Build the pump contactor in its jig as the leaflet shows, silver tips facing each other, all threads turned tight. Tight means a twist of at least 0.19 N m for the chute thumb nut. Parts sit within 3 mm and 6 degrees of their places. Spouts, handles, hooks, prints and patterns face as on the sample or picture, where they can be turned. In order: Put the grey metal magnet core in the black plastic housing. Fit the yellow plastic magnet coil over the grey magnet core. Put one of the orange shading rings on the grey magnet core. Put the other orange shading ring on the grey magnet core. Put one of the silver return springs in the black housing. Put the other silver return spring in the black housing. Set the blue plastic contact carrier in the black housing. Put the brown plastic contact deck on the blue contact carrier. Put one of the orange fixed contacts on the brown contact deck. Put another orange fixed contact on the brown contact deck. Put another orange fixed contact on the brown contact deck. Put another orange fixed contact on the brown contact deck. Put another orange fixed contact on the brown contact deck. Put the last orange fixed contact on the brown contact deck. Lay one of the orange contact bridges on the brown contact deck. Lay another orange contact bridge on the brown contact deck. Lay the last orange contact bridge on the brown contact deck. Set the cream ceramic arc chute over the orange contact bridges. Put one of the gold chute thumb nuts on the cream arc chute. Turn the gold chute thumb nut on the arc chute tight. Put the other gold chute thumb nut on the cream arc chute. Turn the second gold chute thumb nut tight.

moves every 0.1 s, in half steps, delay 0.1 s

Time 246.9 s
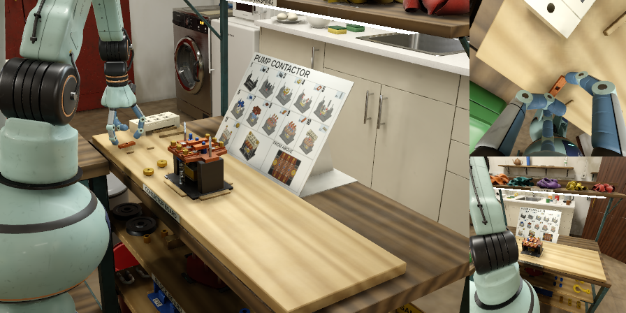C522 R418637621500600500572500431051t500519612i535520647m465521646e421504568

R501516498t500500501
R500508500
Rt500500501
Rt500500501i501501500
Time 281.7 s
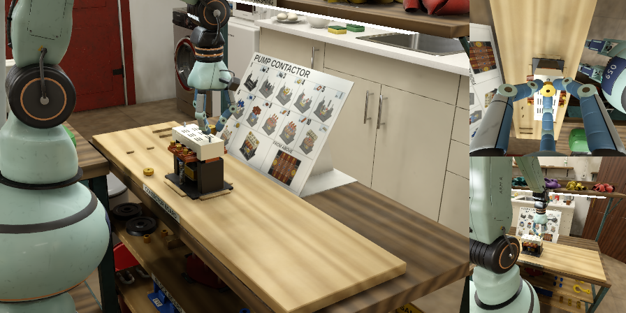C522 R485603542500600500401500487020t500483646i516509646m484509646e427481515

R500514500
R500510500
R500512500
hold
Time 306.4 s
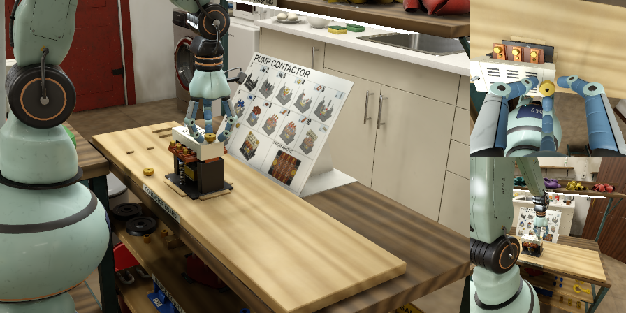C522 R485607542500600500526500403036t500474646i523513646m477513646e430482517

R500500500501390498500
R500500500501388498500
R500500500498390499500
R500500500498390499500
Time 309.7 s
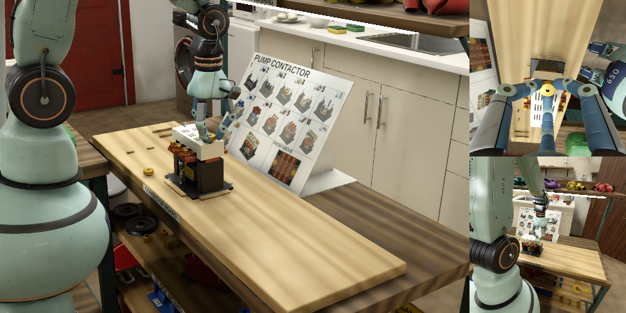C522 R485607542500600500401500484021t500482646i516509646m484509646e430482517

Ri484492491
Rt500513494
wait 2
R500498500500504500500
R500498500500524500500
R500498500500548500500
R500498500500576500500
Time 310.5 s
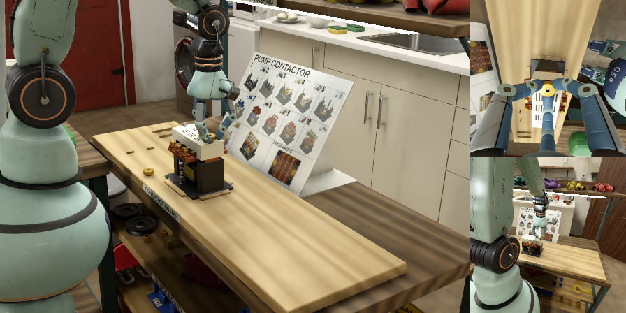C522 R485607542500600500400500491020t500483646i516508645m484510646e430482517

R500498500500598500500
R500498500502608501500i483493491m516488490
R500498500502608501500
R500498500500610500500
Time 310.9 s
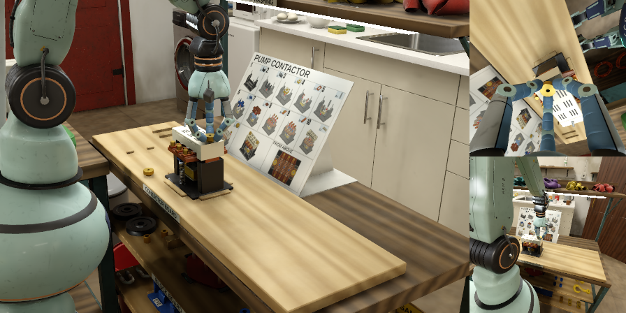C522 R485607542500600500416500555020t500483646i516508645m484510646e430482517

R502498501500610500500
R502498501500610500500
R503498499502610501500
R503498499502610501500
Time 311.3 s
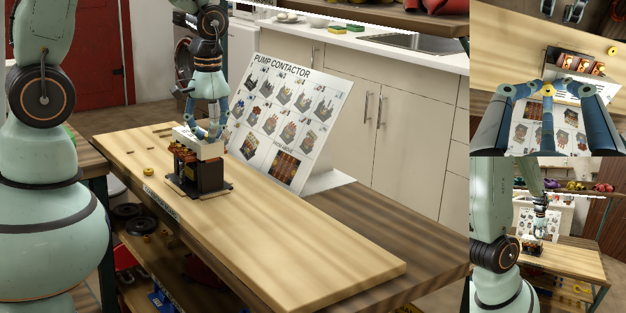C522 R485607542500600500484500599020t500483646i516509645m484509646e430482517

R503498499500610500500
R503498499500608500500
R501498498502610501500
R501498498502610501500
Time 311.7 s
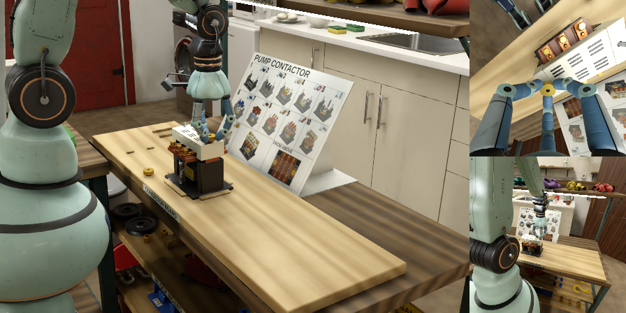C522 R485607542500600500561500579020t500483646i516509646m484509646e430482517

R501498498500610500500
R501498498500608500500
R501498498502610501500
R501498498502610501500
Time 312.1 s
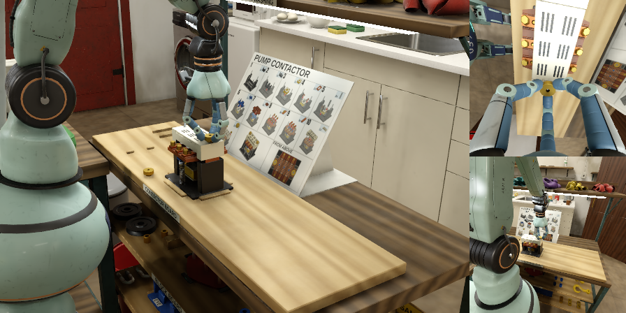C522 R485607542500600500600500509020t500483646i516509646m484509646e430482517

R501498498500610500500
R499498497500610500500i483494491
R499498497500610500500
R499498497502610501500
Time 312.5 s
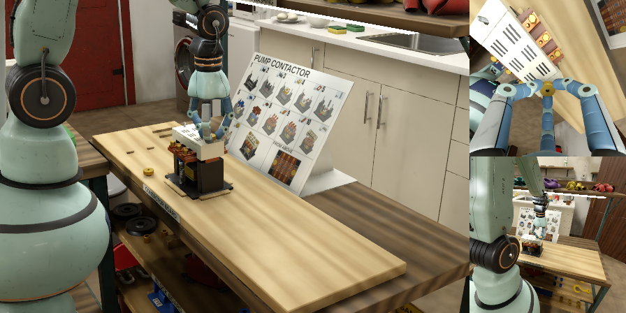C522 R485607542500600500574500433020t500482646i516509645m484509646e430482517

R499498497502610501500
R499496497499610502500
R498496499499610502500
R498498499500610500500
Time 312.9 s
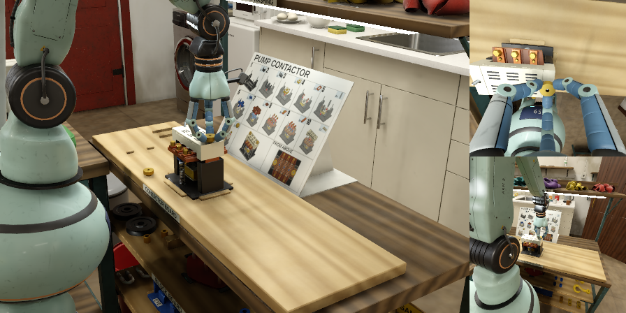C522 R485607542500600500501500400020t500482646i515509645m484509646e430482517

R498498499500606500500
R498496499500586500500
R500496500500564500500
R500498500500534500500
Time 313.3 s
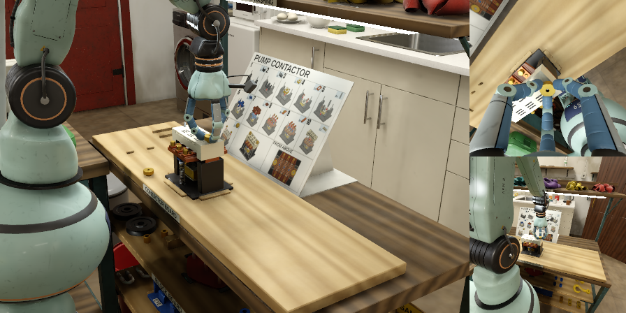C522 R485607542500600500432500426020t500482646i515509645m484509646e430482517

hold
R500496500500502500500
hold
hold
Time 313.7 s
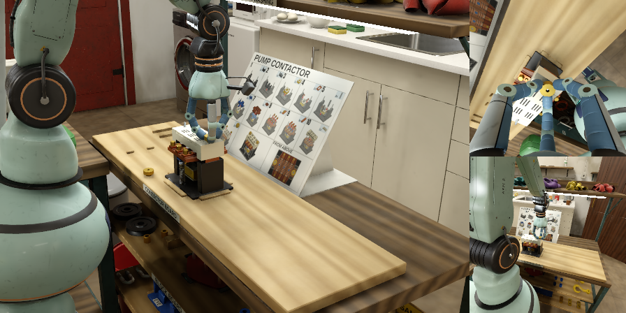C522 R485607542500600500422500438020t500483646i515509645m483509646e430482517

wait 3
R498494499
hold
hold
Rt500510495i488494494m513491493
Rt500503499i496498498m505497498
Rt500499500i501501500m499501500
Rt500497500i503502500m497502500
Rt500495500i504503500m496502500
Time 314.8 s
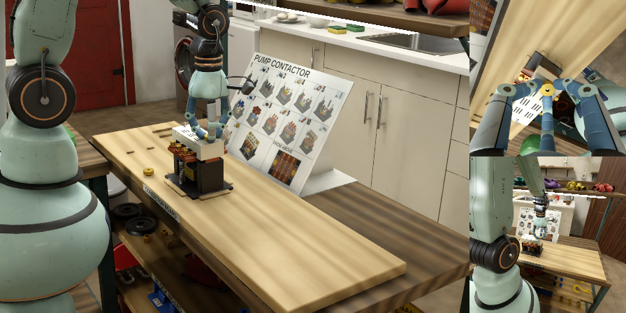C522 R485607542500600500422500438023t500481646i516510646m482509647e430482517

Rt500493500i506503500m495503500
Rt500495500i504502501m497502500
Ri503501501m498502500
hold
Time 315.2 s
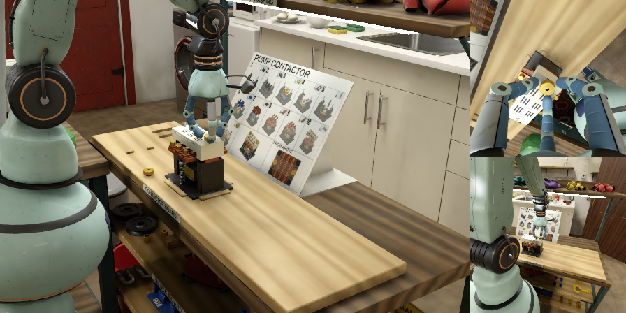C522 R485606542500600500422500438035t500474646i521513646m478512646e429482517

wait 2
R499502502
R499502502500496500500
R500502500500476500500
R500500500500452500500
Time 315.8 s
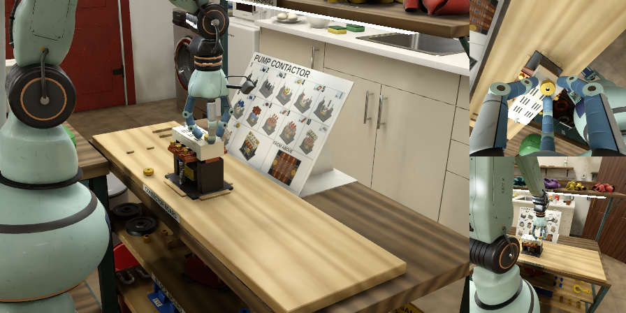C522 R485607542500600500424500435036t500474646i523513647m477513646e430482517

R500500500500424500500
R500500500500402500500
R500500500500392500500
R500500500500392500500
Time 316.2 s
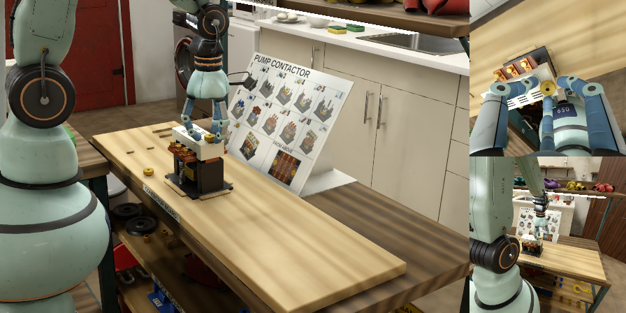C522 R485607542500600500475500403036t500474646i523513647m477513646e430482517

R500500500500392500500
R500500500501390498500
R500500500501390498500
R500500500498392499500
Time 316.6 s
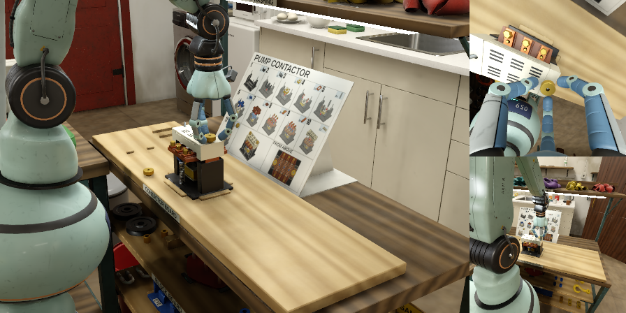C522 R485607542500600501554501416036t500474646i523513647m477513646e430482517

R500500500498392499500
R500500500500390500500
R500500500500390500500
R500500500500392500500
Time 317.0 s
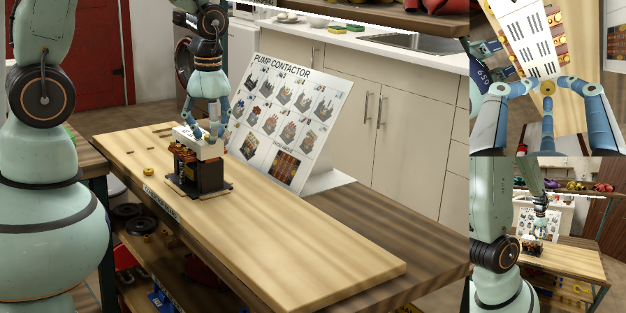C522 R485607542500600500598500482036t500474646i523513647m477513646e430482517

R500500500500390500500
R500500500498390499500
R500500500498390499500
R500500500500390500500
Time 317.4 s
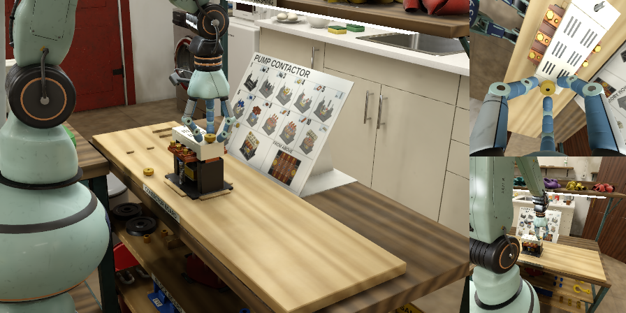C522 R485607542500600500580500560036t500474646i523513647m477513646e430482517

R500500500500392500500
R500500500500392500500
R500500500498390499500
R500500500498392499500
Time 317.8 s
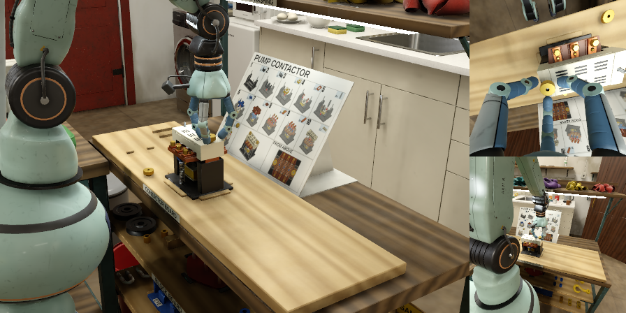C522 R485607542500600500511500599036t500474646i523513647m477513646e430482517

R500500500500390500500
R500500500500390500500
R500500500500390500500
R500500500500392500500
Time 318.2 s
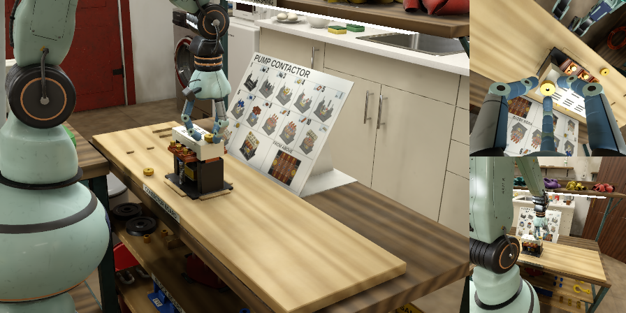C522 R485607542500600500434500575036t500474646i523513647m477513646e430482517

R500500500501392498500
R500500500501394498500
R500500500498414499500
R500500500498438499500
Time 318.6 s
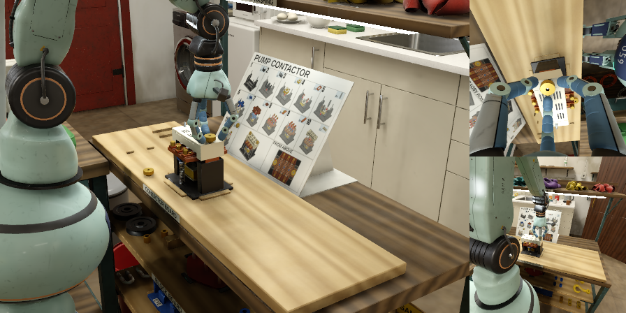C522 R485607542500600501400500506036t500474646i523513647m477513646e430482517

R500500500500466500500
hold
hold
hold
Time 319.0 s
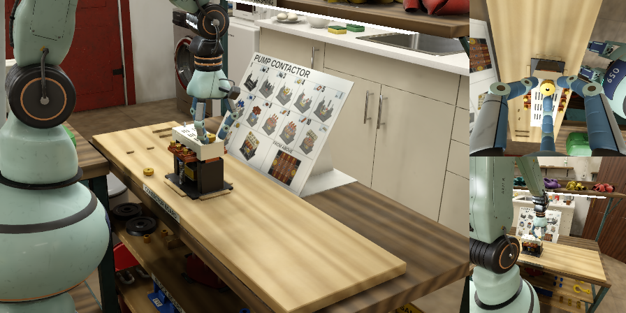C522 R485607542500600500401500485036t500474646i523513647m477513646e430482517

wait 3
R500502500
hold
R500502500
hold
hold
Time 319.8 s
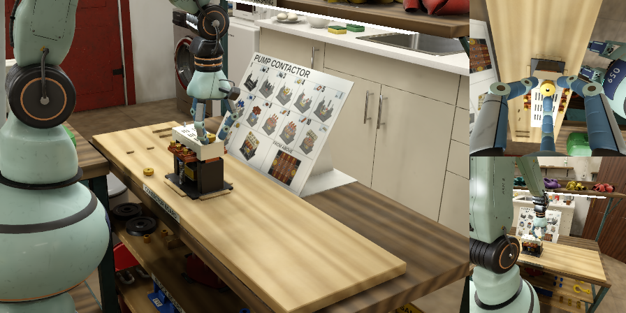C522 R485607542500600500401500485036t500474646i523513647m477513646e430482517

Rt500504500i495497500m504498500
R500500500500502500500
Rt500504500m504498500
R500500500500502500500t500504500i495497500m504498500
R500500500500502500500t500504500i495497500m504498500
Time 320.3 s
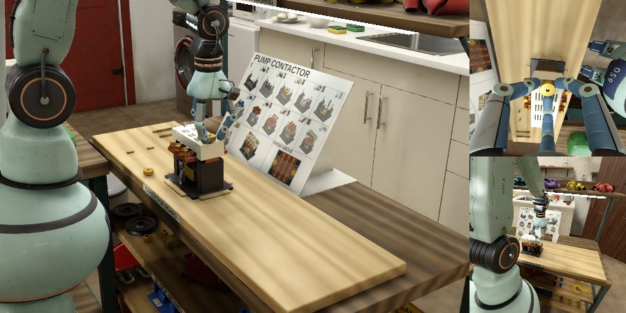C522 R485607542500600500401500486027t500478646i518510647m481511647e430482517

Rt500504500i495497500m504497500
Rt500499500i500500499m504497500
R500500500500504500500t500509496i487493493m511493494
R500500500500522500500t500518491i477487485m522488486
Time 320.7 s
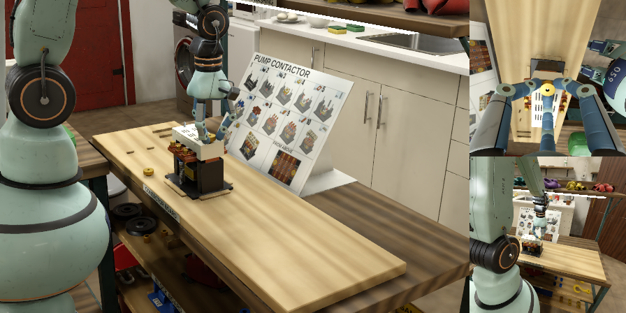C522 R485607542500600500401500487023t500479647i517509647m483510647e430482517

R502500501500544500500t500519491i476486485m522488486
R500500500500572500500t500517491
R500498500500594500500
R500498500500600500500t500518491i474488484m521486485
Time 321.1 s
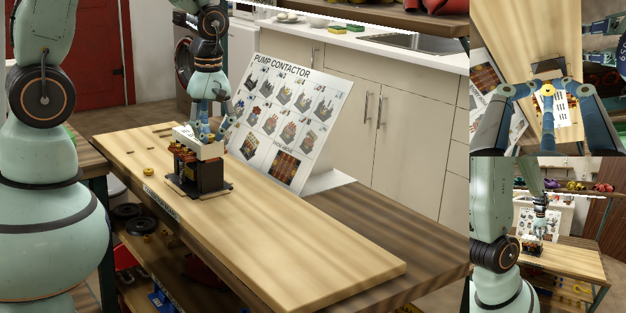C522 R485607542500600500404500528020t500482646i516507646m485510646e430482517

R500500500500604500500t500520489i471488481m523483482
R500498500502604501500t500522488i468486478m526481480
R500498500502604501500t500523487i467486477m527481479
R500498500500604500500
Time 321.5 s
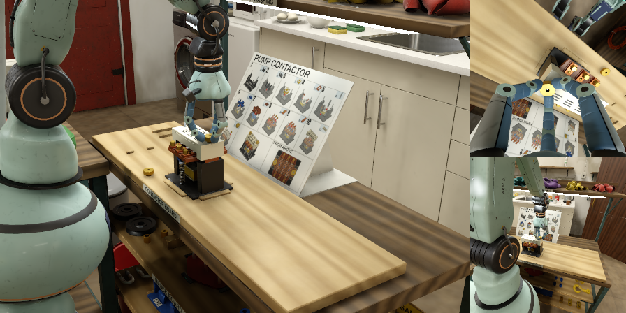C522 R485607542500600500451500587019t500482646i516506646m486510646e430482517

R500498500500604500500i467487477m526481479
R500498500500604500500
R500498500502604501500
R500498500502604501500
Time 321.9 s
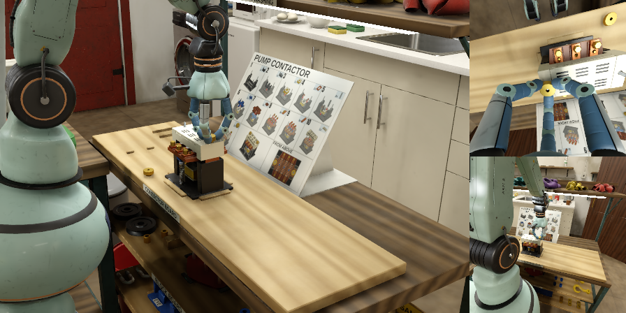C522 R485607542500600500526500596019t500482646i516506646m486510646e430482517

R501498498500604500500
R500498500500604500500i467488477m526480478
R500498500500600500500
R501498498500582500500
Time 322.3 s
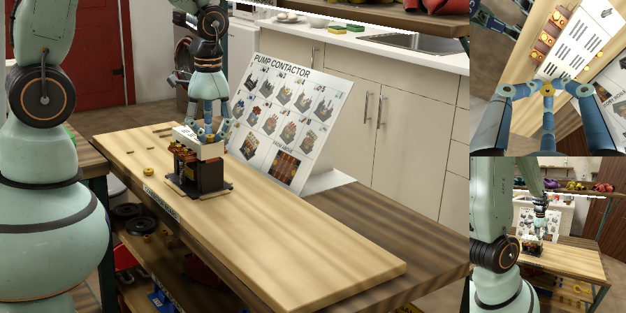C522 R485607542500600500586500551019t500482646i515507646m485510646e430482517

R501498498500558500500
R501498498500532500500
hold
hold
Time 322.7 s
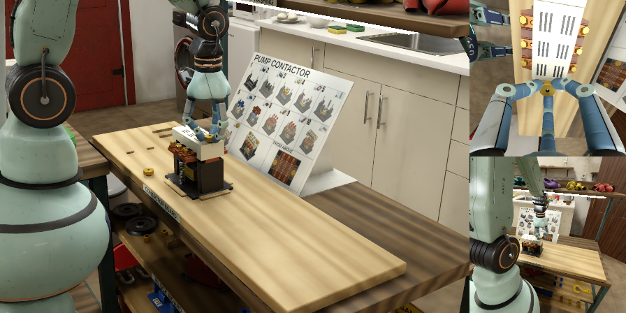C522 R485607542500600500599500516019t500482646i515507646m485510646e430482517

R499498497500534500500
R499498497500568500500
R499498497502580501500i466489477m526479478
R498498496502574501500
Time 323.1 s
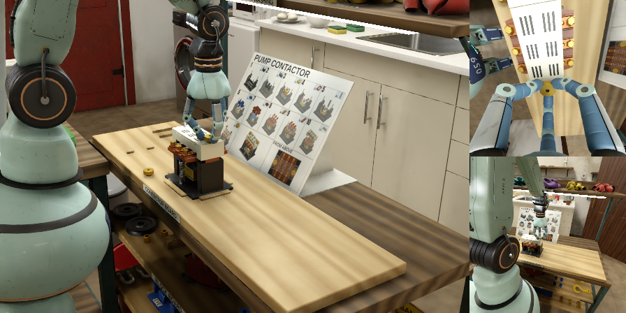C522 R485607542500600500599500483019t500482646i515507646m485510646e430482517

R498498496500546500500
hold
R498498496500504500500
hold
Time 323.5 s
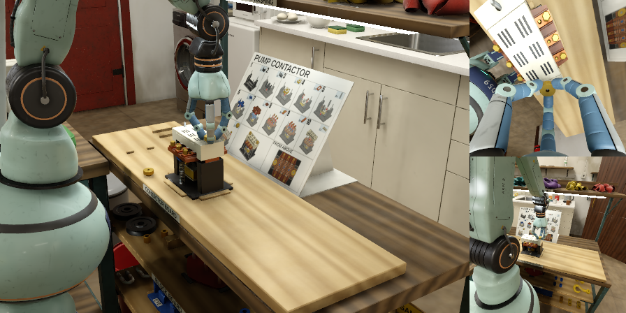C522 R485607542500600500590500457019t500482646i515507646m485510646e430482517

R498498496500504500500
R498498496500522500500
R498498496500544500500t501523487i465490477m525478479
R498498496499554502500
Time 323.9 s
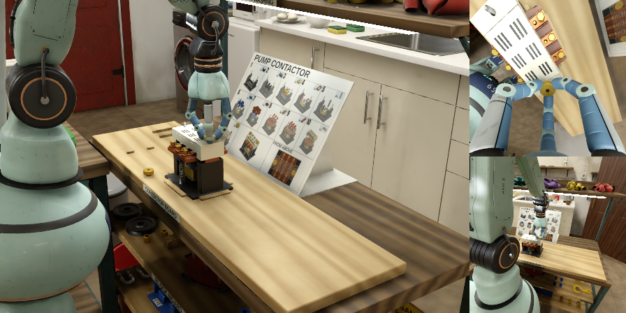C522 R485607542500600501584500446019t500482646i516506646m486510646e430482517

R497498498499552502500
R495498497500534500500
R495498497500514500500t501522487i465493477m525476478
hold
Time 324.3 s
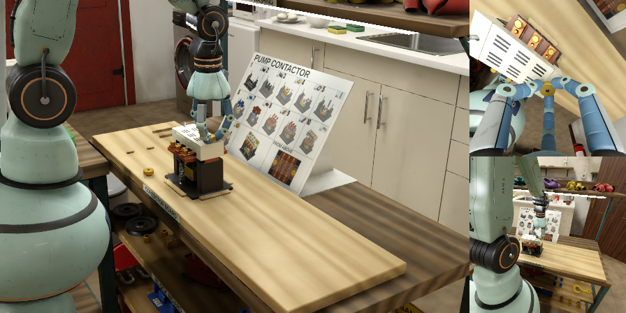C522 R485607542500600501565500424019t500483645i516505646m486511646e430482517

hold
R497498498500524500500t501522487i463494477m524475478
R497498498500544500500
R497498498500534500500
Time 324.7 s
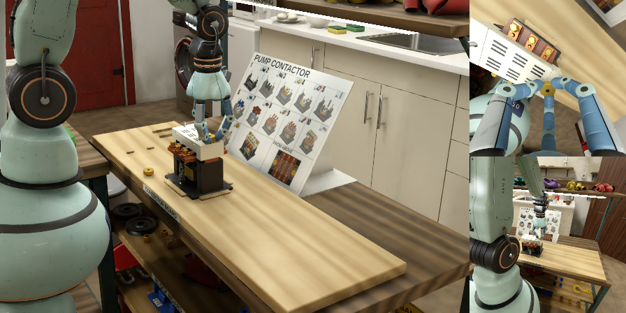C522 R485607542500600500555500416018t500483645i516505646m486511646e430482517

Rt501522488i463496477m523474478
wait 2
Rt501511495i479497490m514487491
Rt500500499i500499500m501500500
Rt500498500i502501500m498501500
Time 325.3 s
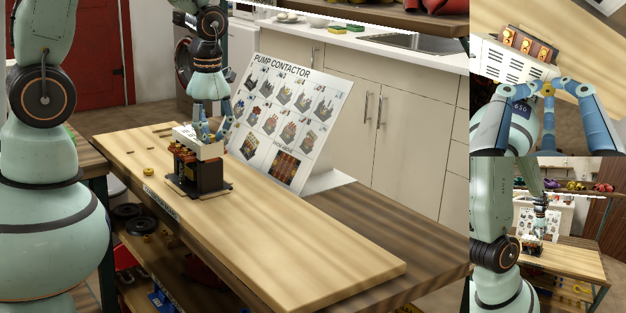C522 R485607542501600500547500411019t500483645i516505646m486512646e430482517

R497498498t500496500i502503500m496501500
Rt500494500i505506499m493501500
Rt500493500i504507499m493501500
Rt500496501i503508500
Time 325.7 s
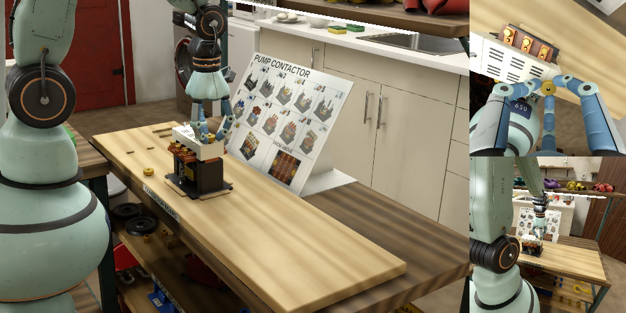C522 R484607542500600500546500411028t500478646i521507647m483513646e429482517

Ri501504500
Rm499499501
Ri499499500
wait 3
R500488500
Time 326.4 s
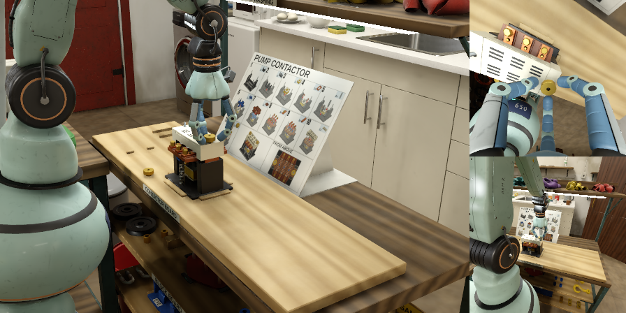C522 R484607542500600500546500411036t500474646i523513646m478513647e429482517

R497474501m499500500
R488462507500488500500
R476460515499474502500
R458476528499454502500
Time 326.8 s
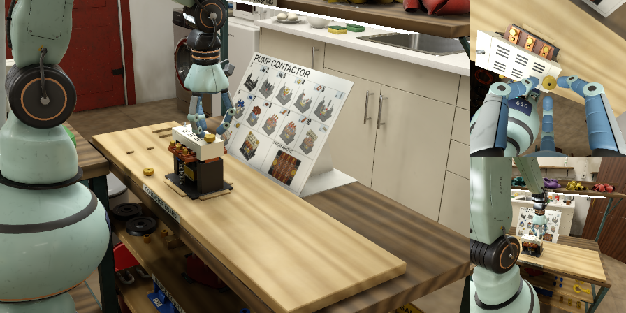C522 R483602542500600500549500413036t500474646i523513646m478513647e425481515

R442496539500434500500
R427510546500418500500
R419516552500410500500
R416518553501408503500
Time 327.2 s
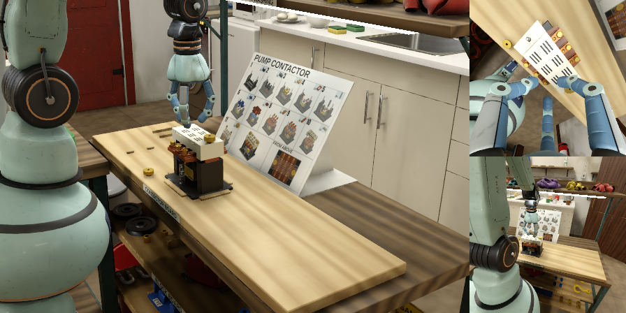C522 R471600550501600500583499444036t500474646i523513646m477513647e419479512

R418518554501408503500
R418524554502408501500
R421536549501414503500
R443564537501436503500
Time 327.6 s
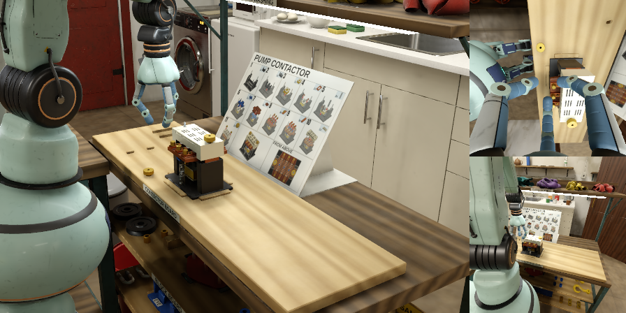C522 R453604561501600499599499511036t500474646i523513646m477513647e418479512

R462592526501458503500
R482598512502480501500
R493586503502494501500
R498562499
